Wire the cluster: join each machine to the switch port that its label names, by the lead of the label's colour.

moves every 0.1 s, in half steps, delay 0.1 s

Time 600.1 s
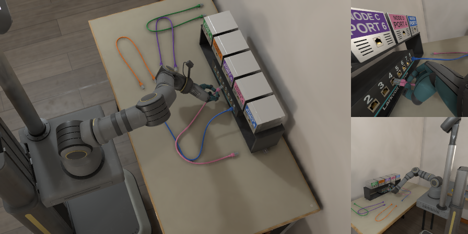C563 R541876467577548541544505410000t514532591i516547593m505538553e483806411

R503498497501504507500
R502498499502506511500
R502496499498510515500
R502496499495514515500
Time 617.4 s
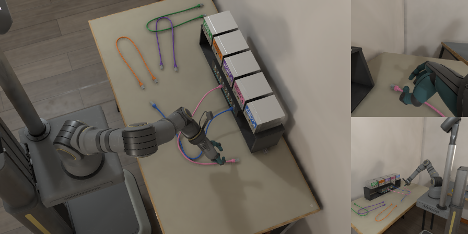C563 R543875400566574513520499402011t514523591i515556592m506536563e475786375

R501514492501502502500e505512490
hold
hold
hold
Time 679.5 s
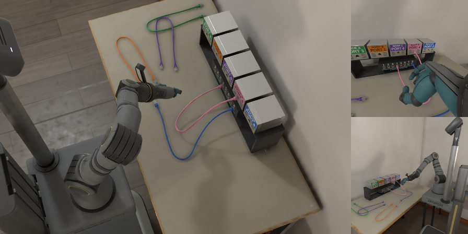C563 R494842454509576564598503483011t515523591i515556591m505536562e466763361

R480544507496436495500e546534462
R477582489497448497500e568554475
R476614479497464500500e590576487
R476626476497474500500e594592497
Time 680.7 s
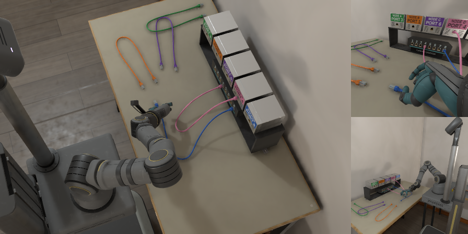C563 R485877451479579558594500534011t515523591i515556591m505536562e491790357

hold
hold
R498510510500492500500t499498500i499501500
R493522522500482500500
R489538533500478500500i500501500
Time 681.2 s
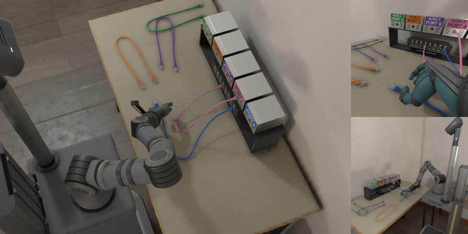C563 R485878452478579558593500536012t514522591i514557591m505536562e492792358

R488544535498478501500
R490544528
R495536518500492500500e515540517
R497522508e511530506
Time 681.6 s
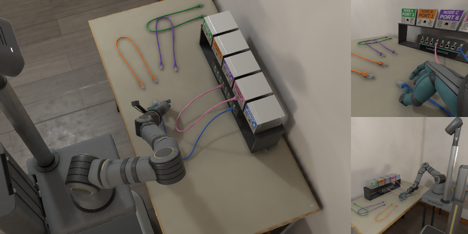C563 R482885457471579554588500547013t514521591i514557591m505536562e495799363

hold
hold
hold
Rt500503500i500497500
Rt501505500i501495500
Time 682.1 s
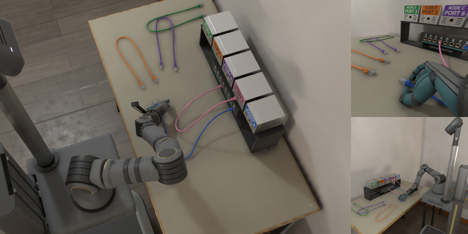C563 R482887458471579554588500547013t514521591i514557591m505536562e496801363

hold
Ri500495500
Rt500502500i500495500
Rt500502500i500495500
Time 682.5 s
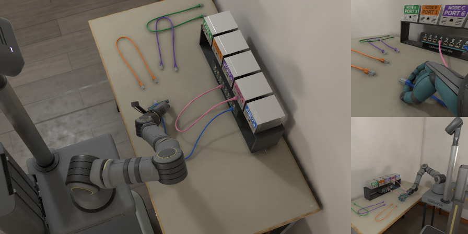C563 R482887458471579554588500547005t515526591i515552592m505536562e496801363

Rt500502500i501495500
Rt500503498i501495498
Rt501515491i503486490m500500498
Rt503524483i505478481m500500497
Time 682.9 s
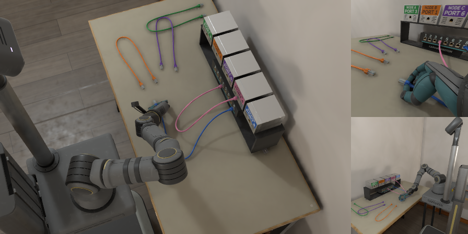C563 R482887458471579554588500547003t515527590i516548592m505536562e496801363

Rt504526481i506477478
R502494499t505528479i507474476m500500497
R502488499
R502478499m500500497
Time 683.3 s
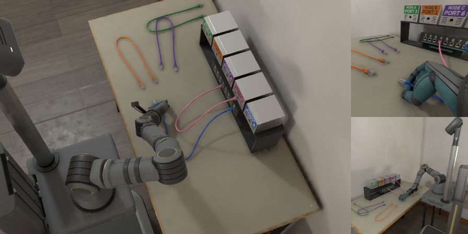C563 R482887458471579554588500547002t515528591i515549592m505536558e495800363

R500472500
R500476500
Ri507473475m500500498
hold
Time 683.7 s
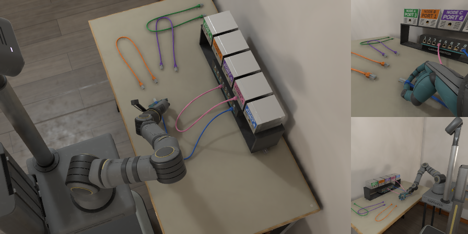C563 R482883458471579554588500547001t515528591i515549592m505536556e494797362

hold
R502484499500504500500m500501498
R504464499500506500500
R509436498500512500500
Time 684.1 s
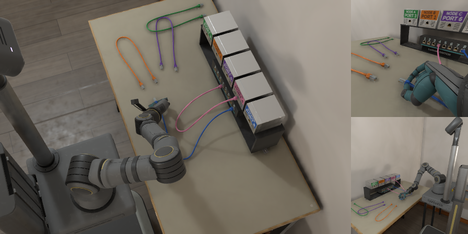C563 R482882458471579555589500546002t515529591i515549592m505537554e493794362

R513416497503514500500
R516394497503520500500e442408482
R516378497503522500500e422396478
R517368495503524500500e399388479
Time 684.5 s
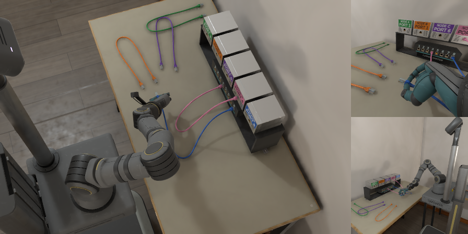C563 R485866458477578558593500538002t515529591i515549593m505537553e484779359

R523370493503528500500e382392484
R541390486504540499500e387414493
R558414475507556499500e406440503
R581442458509566498500e436464506
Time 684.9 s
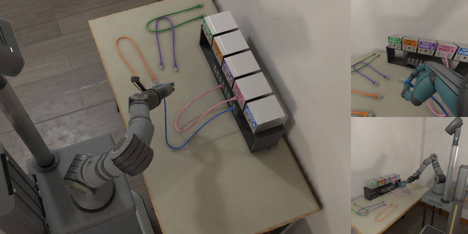C563 R490845456489577563598499519002t515529591i515549593m505537553e465763357

R592460441509572498500e457478506
R595474424507570496500e472488501
R593480412507568496500
R591484404506564495500
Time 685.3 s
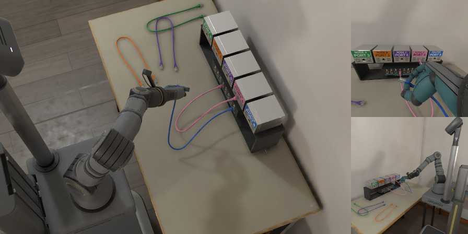C563 R506838446517574565597497477002t516529591i515549593m505537553e458760358

R590488402506560495500
R591492404505558493500
R595496408505558493500e525510502
R603500420505558490500e554524503
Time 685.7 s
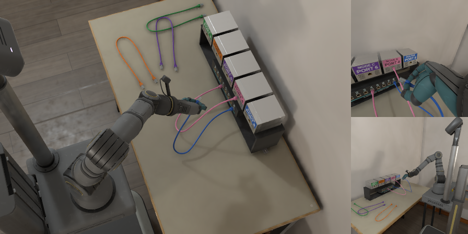C563 R523836429542570557583496444002t516529591i515549593m505537553e458759357

R609510433505556490500i507473474e579540505
R608536456505548490500e602562516
R599560477502538490500e610576525
R578568495502520490500
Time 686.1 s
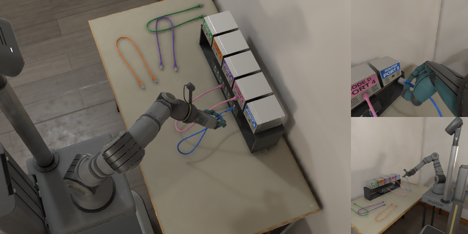C563 R542838418562566543560495420002t516529591i515549592m505537553e473768359

R558556505503506492500
R542540508505496490500
R535528509505494493500
R526522509503494495500
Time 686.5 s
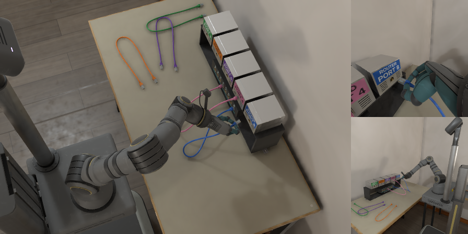C563 R553848419567562541556493418002t516529591i515549592m505537553e482777362

R519516507503496497500
R511508504
R506504500502498499500
hold
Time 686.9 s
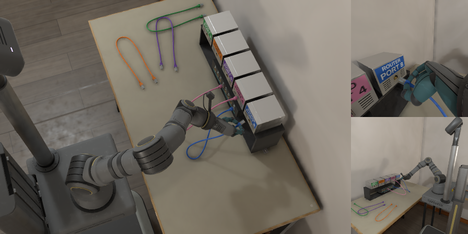C563 R556851420568560543558493419002t516529591i515549592m505537553e484779362

hold
hold
R507498502498500501500
R514498504500498503500
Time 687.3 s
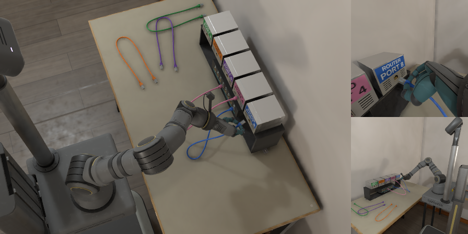C563 R556851420568560543558493419002t516529591i515549592m505537553e484779362

R518498505
R517500504
R514500504
R511500504
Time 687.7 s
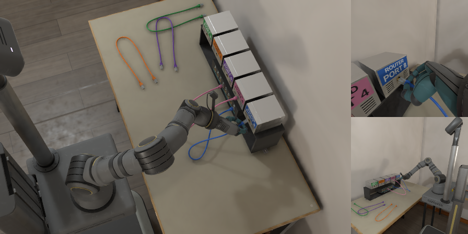C563 R559851421566560544559494419002t516529591i515549592m505537553e485780363

R508498501
hold
hold
hold
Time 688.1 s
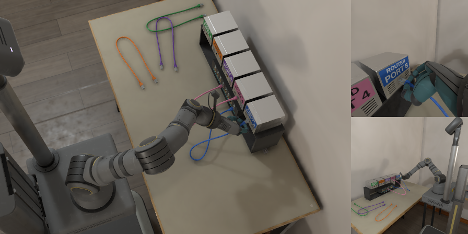C563 R560851421566560544559494419002t516528591i515549592m505537553e485780363

hold
R500500500
R500502497
R500506497
R502508496t503527479i507473473
R502508496
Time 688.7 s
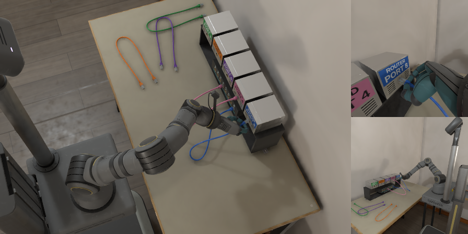C563 R560851421567560544559494419002t516529591i515549592m505537553e486781363

R503506497
R502504496
R503502495
R505500493
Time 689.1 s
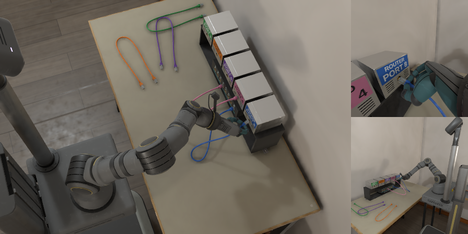C563 R560852421567560544559494419002t515528591i515549592m505537553e486781363

R505500493
hold
hold
hold
